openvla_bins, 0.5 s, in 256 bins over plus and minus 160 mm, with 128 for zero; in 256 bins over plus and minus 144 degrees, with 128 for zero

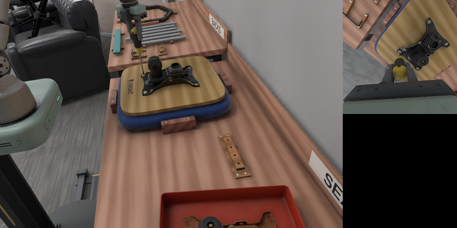R -139 -307 1088, 11 81 58, 82 25 -51, 31. Base. Camera 624, -11 -81 -58

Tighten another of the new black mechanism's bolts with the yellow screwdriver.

128 123 124 124 103 110 50 128 128 128
